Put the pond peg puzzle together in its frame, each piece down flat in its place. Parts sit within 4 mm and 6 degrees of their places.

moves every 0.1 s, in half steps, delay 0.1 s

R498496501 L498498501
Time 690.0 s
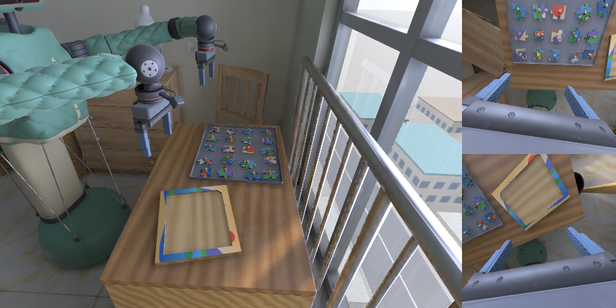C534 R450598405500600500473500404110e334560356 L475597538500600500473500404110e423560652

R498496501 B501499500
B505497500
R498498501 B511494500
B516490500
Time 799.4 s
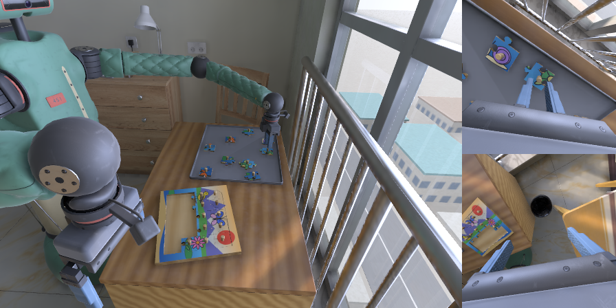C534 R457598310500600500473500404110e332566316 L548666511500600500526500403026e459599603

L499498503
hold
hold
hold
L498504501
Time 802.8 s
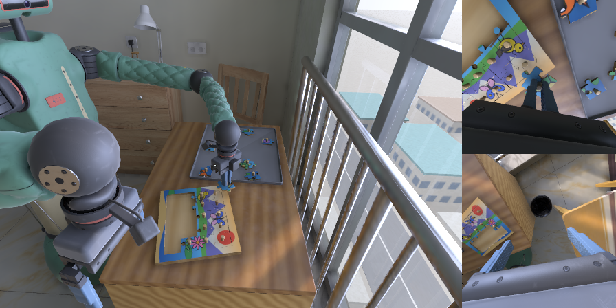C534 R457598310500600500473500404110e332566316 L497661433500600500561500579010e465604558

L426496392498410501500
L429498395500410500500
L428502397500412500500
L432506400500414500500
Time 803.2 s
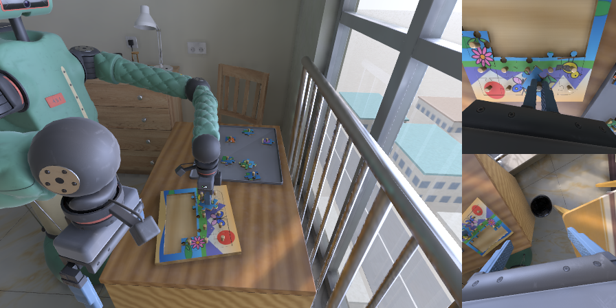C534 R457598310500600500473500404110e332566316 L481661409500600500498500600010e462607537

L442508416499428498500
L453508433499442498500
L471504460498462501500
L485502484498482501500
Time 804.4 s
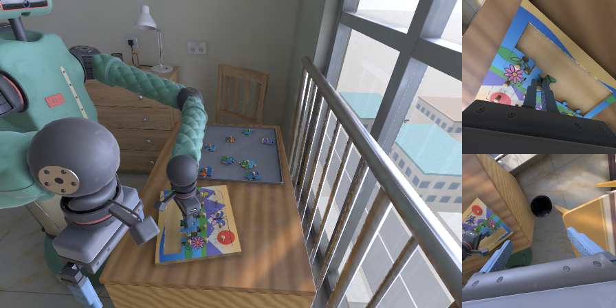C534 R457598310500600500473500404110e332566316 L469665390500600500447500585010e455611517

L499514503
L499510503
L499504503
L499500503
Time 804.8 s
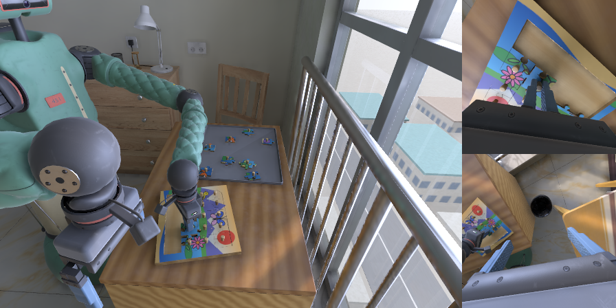C534 R457598310500600500473500404110e332566316 L469669390500600500447500585010e455613517

hold
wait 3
L498498501
L498500501
L498504501
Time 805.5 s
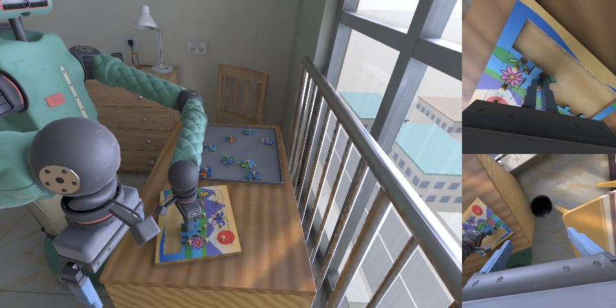C534 R457598310500600500473500404110e332566316 L469669390500600500447500585010e455613517

L497506503
L497506503
L499504503
hold
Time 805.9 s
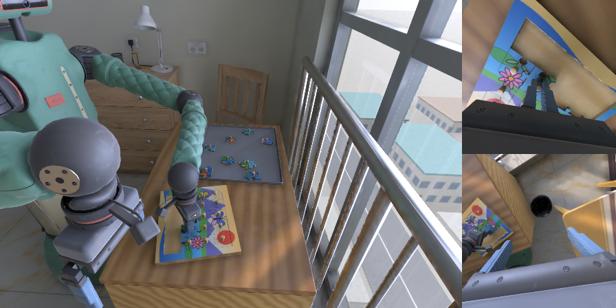C534 R457598310500600500473500404110e332566316 L469671390500600500447500585010e455614517

hold
L498498501500500500516
hold
hold
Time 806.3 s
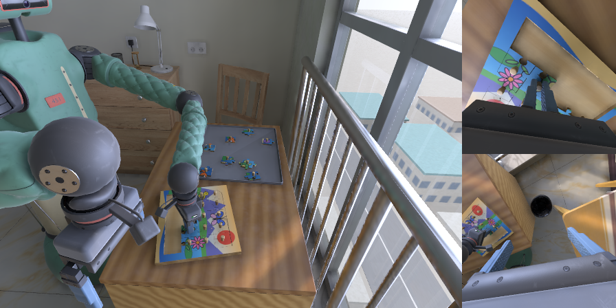C534 R457598310500600500473500404110e332566316 L469672390500600500447500585014e455614516

hold
L499494503
L499478503
L500460504
L510452524
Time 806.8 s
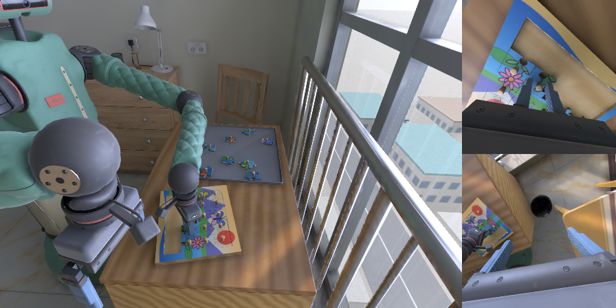C534 R457598310500600500473500404110e332566316 L469670390500600500447500585026e455614516

L525452550500504500500
L544464583500508500500
L558482606500510500500
L565494618500510500500
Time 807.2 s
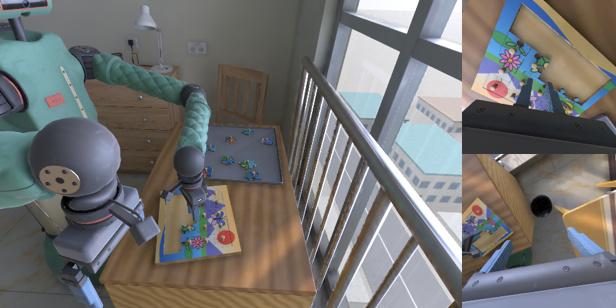C534 R457598310500600500473500404110e332566316 L474662400500600500449500586026e459609526

L564496621500510500500
L565496625500512500500
L564498621500512500500
L567498622500512500500
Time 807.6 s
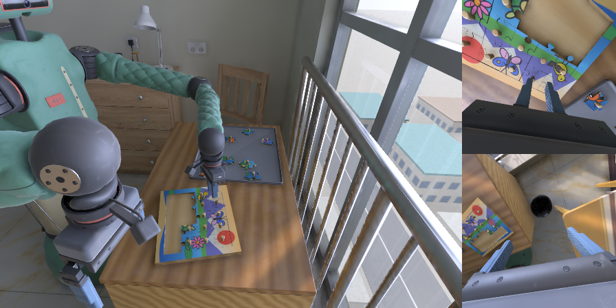C534 R457598311500600500473500404110e332566316 L488661425500600500457500590026e463608550

L567498624501510502500
L568498626501510502500
L567500622500512500500
L566506620500512500500
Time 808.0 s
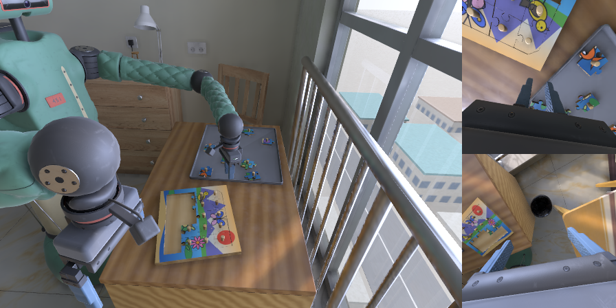C534 R457598311500600500473500404110e332566316 L503661452500600500464500593026e464608573

L563510619502510499500
L559514608502508499500
L547514589500508500500
L530512559500506500500
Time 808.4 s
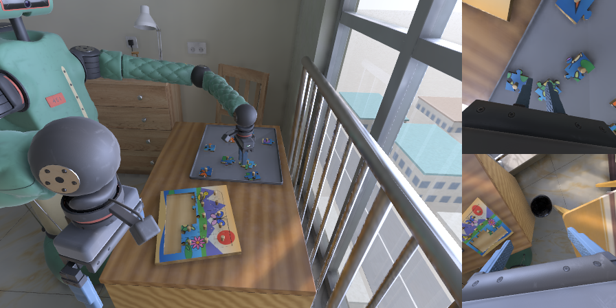C534 R457598311500600500473500404110e332566316 L517664476500600500472500596026e461607591

L519506536
L505500513
hold
hold
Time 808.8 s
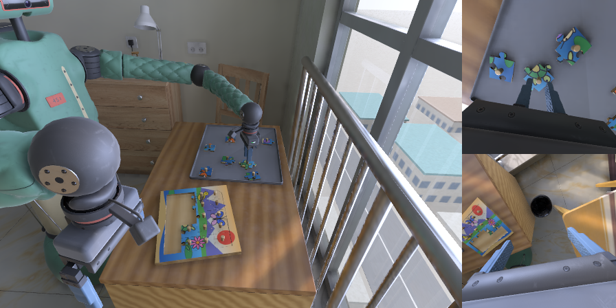C534 R457598310500600500473500404110e332566316 L522666485500600500474500597026e460608596

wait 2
L499502503
L500512500
L500520500
L498522501
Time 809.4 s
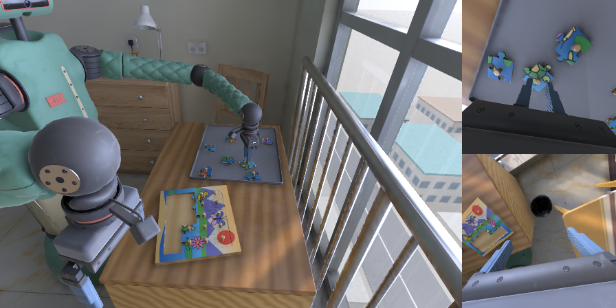C534 R457598311500600500473500404110e332566316 L522667485500600500474500597026e460608596

L498520501
L498514501
L499506503500502500474
hold
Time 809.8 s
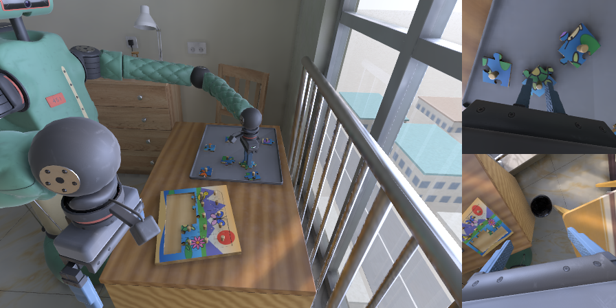C534 R457598310500600500473500404110e332566316 L522672484500600500474500597026e460611595

hold
hold
hold
hold
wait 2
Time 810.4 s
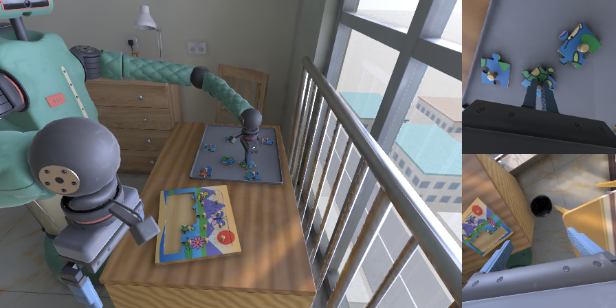C534 R457598310500600500473500404110e332566316 L522672485500600501475499597011e460611595

L494476496499498498500
L488456487
L472446462500494500500
L452450435499488503500
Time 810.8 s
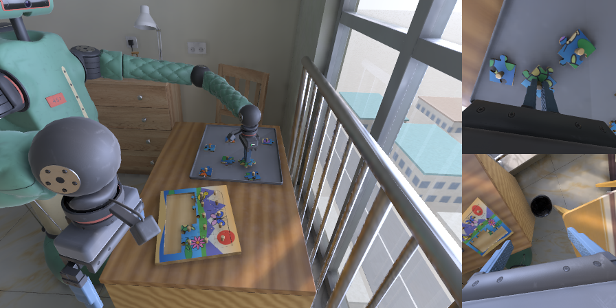C534 R457598310500600500473500404110e332566316 L520667482501600500474500596011e460609595

L440464414500486500500
L435482403500484500500
L432494400500484500500
L430496401498484501500
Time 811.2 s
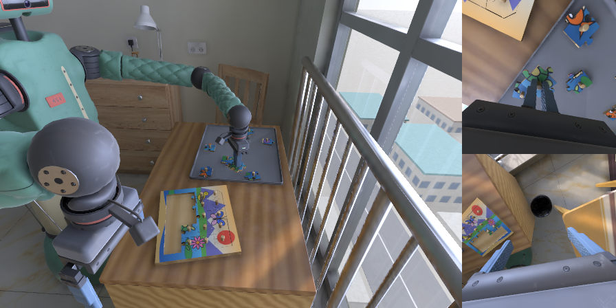C534 R457598310500600500473500404110e332566316 L508661463500600500463500593011e463608584

L431496403498484501500
L431496403500484500500
L428496397500484500500
L432498402500484500500
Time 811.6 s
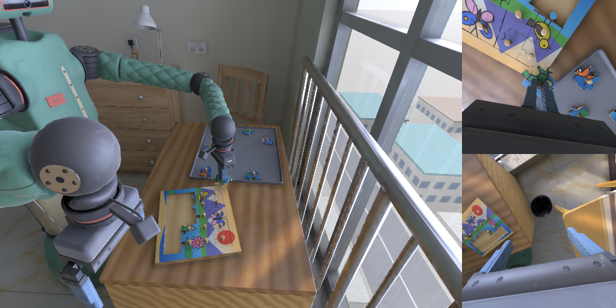C534 R457598310500600500473500404110e332566316 L493661441500600500452500588011e464610567

L429498399498484501500
L431498403497484499500
L434502406499484498500
L435506408500486500500
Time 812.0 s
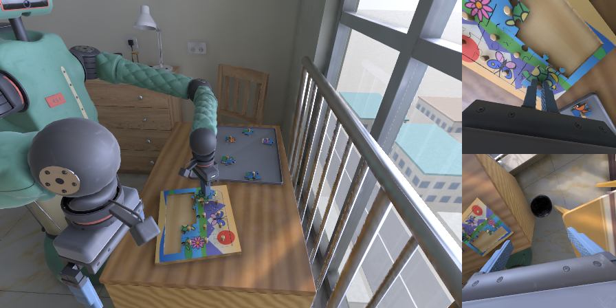C534 R457598310500600500473500404110e332566316 L478661419500600500442500581011e463611548

L445508423500488500500
L458508444498490501500
L474504467498494501500
L488502487
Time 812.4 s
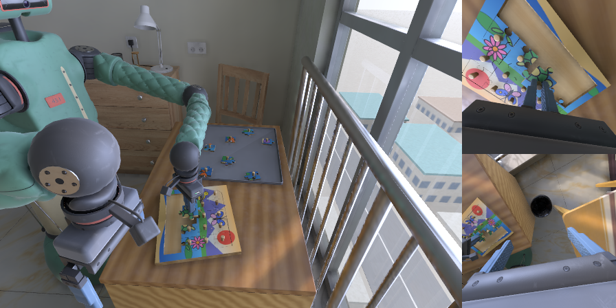C534 R457598310500600500473500404110e332566316 L468664404499600500435500576011e459613532

hold
hold
L499496503
hold
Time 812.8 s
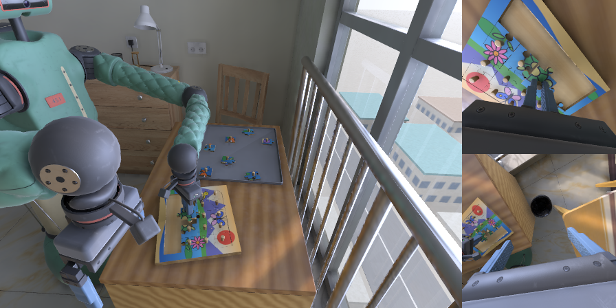C534 R457598311500600500473500404110e332566316 L467664403500600500435500576011e459614530

hold
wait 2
L500496504
hold
hold
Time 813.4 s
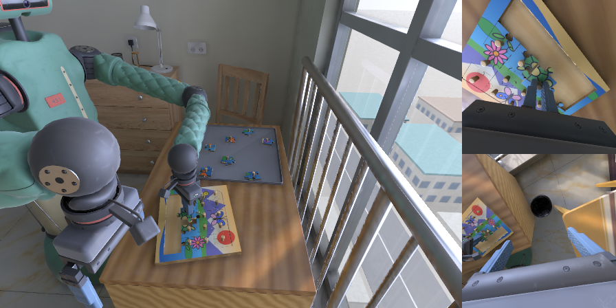C534 R457598310500600500473500404110e332566316 L467664403500600500435500576011e459614530

hold
L496502501
L497512503
L497518503500502500500
L499518503
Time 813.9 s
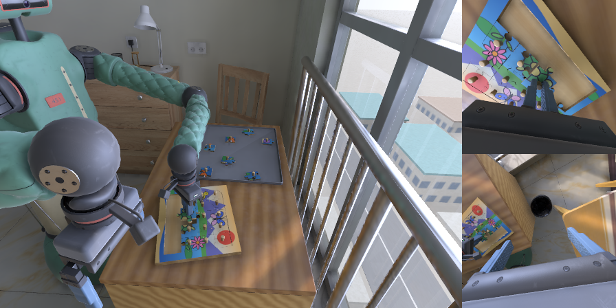C534 R457598310500600500473500404110e332566316 L467665403500600500435500576011e459614530

L498510501
L499504503
hold
L499498503
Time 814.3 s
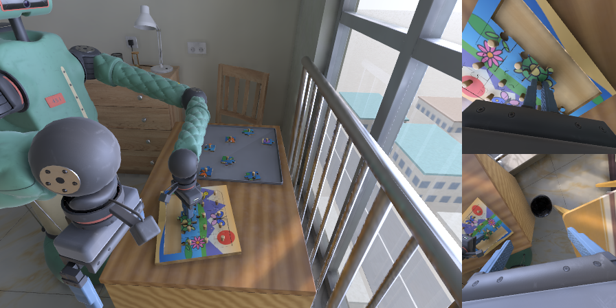C534 R457598310500600500473500404110e332566316 L467669403500600500436500577011e458616530

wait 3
L498496501
L498498501
L498502501
L498506501
L498506501
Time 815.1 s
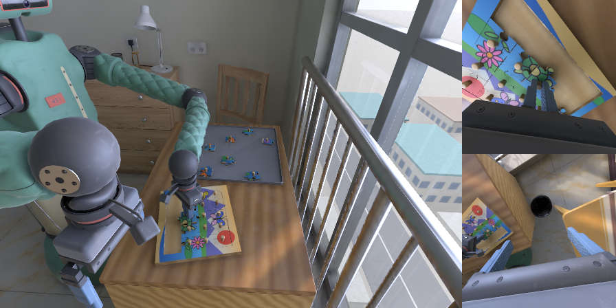C534 R457598310500600500473500404110e332566316 L467669403500600500436500577011e458616530

L499506503
L499504503
hold
hold
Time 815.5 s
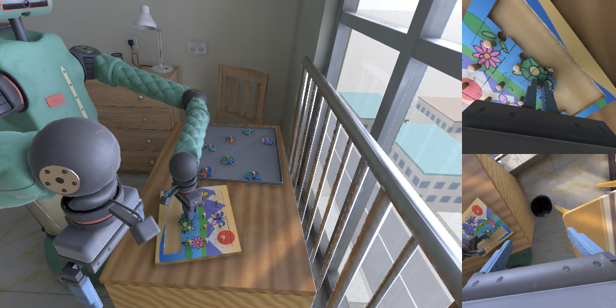C534 R457598310500600500473500404110e332566316 L467671403500600500436500577011e458617530

L499498503499500498515
hold
hold
hold
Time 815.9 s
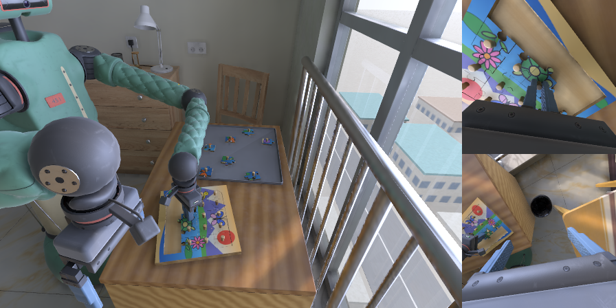C534 R457598310500600500473500404110e332566316 L467671403500600500436500577011e458617530

hold
hold
hold
hold
L496492501
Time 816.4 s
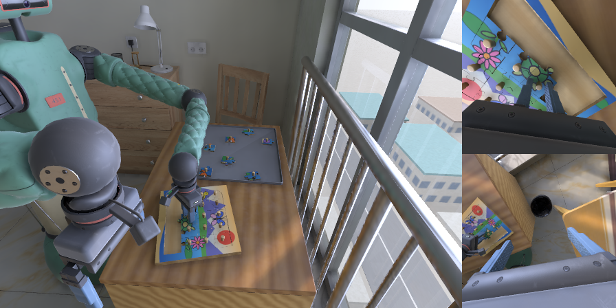C534 R457598310500600500473500404110e332566316 L467672403500600500436500577026e458617530

L497474503
L500458506
L510450530
L521454558
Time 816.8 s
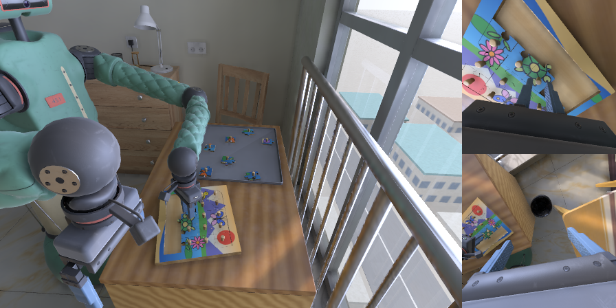C534 R457598310500600500473500404110e332566316 L467666404500600500436500577026e459615530

L535470592
L545486616
L547496628
L547496628
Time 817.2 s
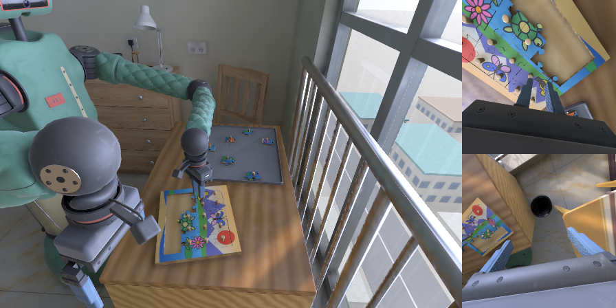C534 R457598311500600500473500404110e332566316 L475661425501600500436501576026e462613548

L548498629
L548498629
L547498628
L549496627
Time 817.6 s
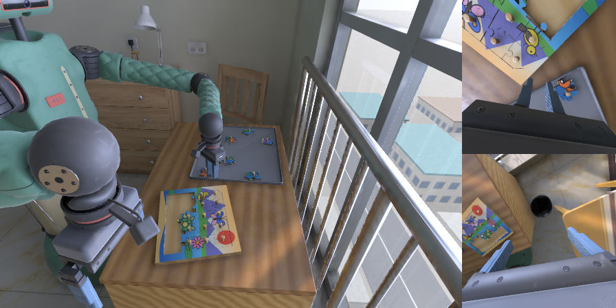C534 R457598310500600500473500404110e332566316 L486661452500600499436501577026e463612574

L551496631
L550498629
L549498631
L548496629
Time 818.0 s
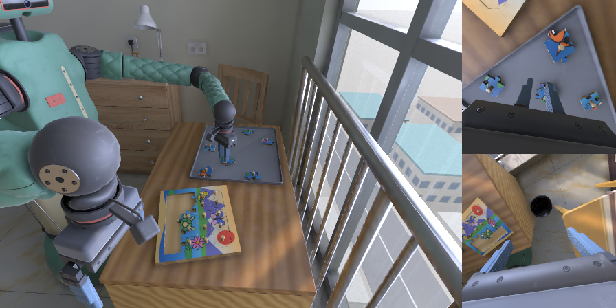C534 R457598311500600500473500404110e332566316 L497661480500600499436501577026e459611598

L550496629
L549498627e472488574
L548498629e469488573
L549498633e468490569
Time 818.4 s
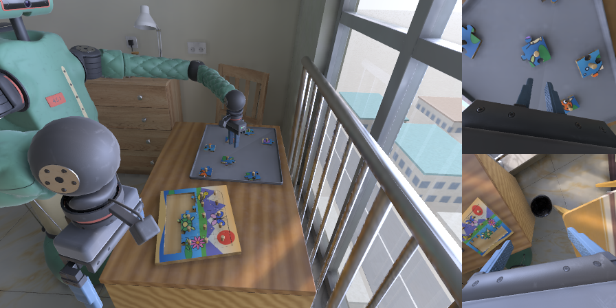C534 R457598310500600500473500404110e332566316 L508661507500600500436500577026e452609618

L549500633e467494563
L549500627e470494553
L548506625e470494549
L545514622
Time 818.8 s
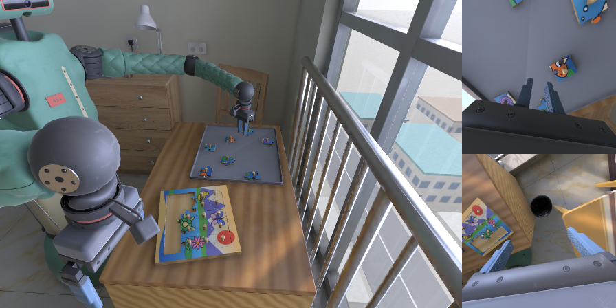C534 R457598311500600500473500404110e332566316 L519662535500600500436500577026e443606635

L540516609
L533514588
L521510556
L511506532
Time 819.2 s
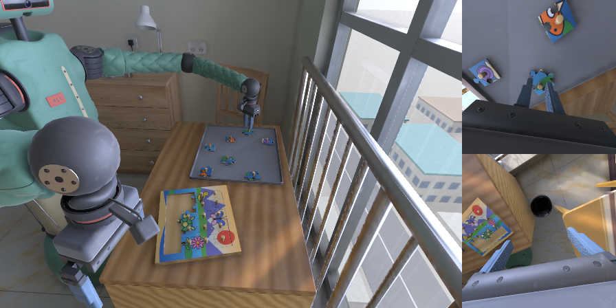C534 R457598311500600500473500404110e332566316 L527665556500600500436500577026e437605645

hold
hold
hold
hold
hold
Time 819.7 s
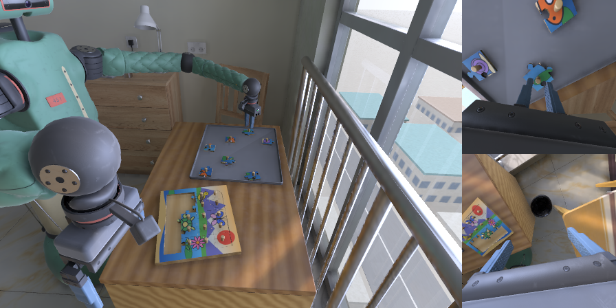C534 R457598311500600500473500404110e332566316 L528666558500600500436500577026e435606646

L498498501
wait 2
L500504500
L499516498
L500524500
L500524500
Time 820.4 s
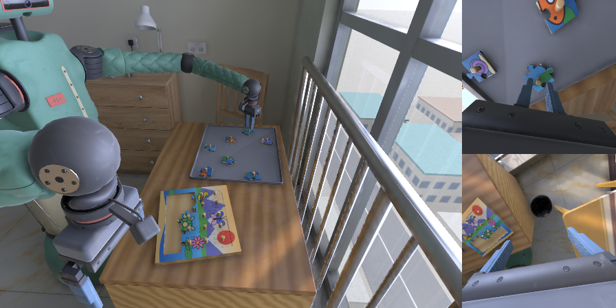C534 R457598311500600500473500404110e332566316 L528668558500600500436500577026e436606646

L500518500
L498510501
L499504503500500500475
hold
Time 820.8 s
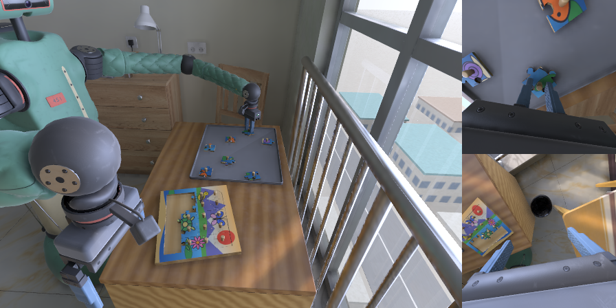C534 R457598311500600500473500404110e332566316 L528672558500600500436500577026e436608645

hold
hold
hold
hold
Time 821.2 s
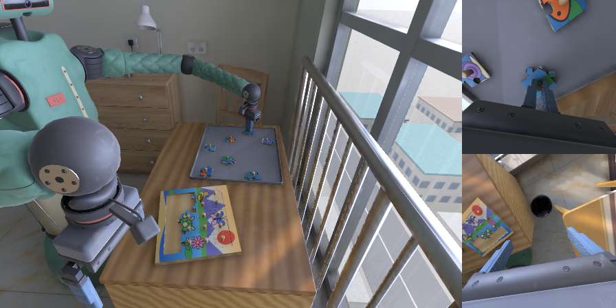C534 R457598311500600500473500404110e332566316 L528673558500600500436500577010e436608645

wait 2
L496476495500502500500
L491456484500506500500
L478446455500514500500
L463450424500522500500
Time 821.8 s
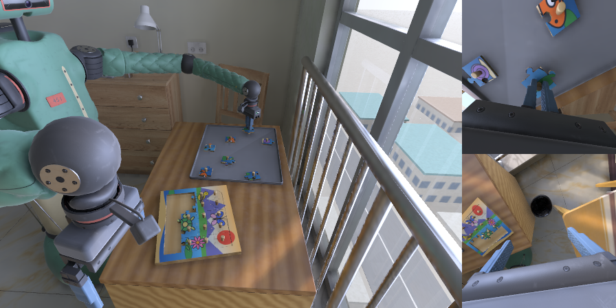C534 R457598311500600500473500404110e332566316 L527667555500600500438500579010e436607645

L456466401500528500500
L449482391500532500500
L447494385500534500500e542508433
L447496385498536501500e542508429
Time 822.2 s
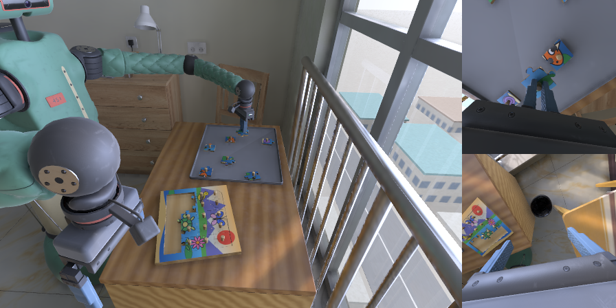C534 R457598310500600500473500404110e332566316 L517661534500600500456500590010e442606638

L445498386498534501500e540510428
L445498386500534500500
L446496388500534500500
L449496389498534501500
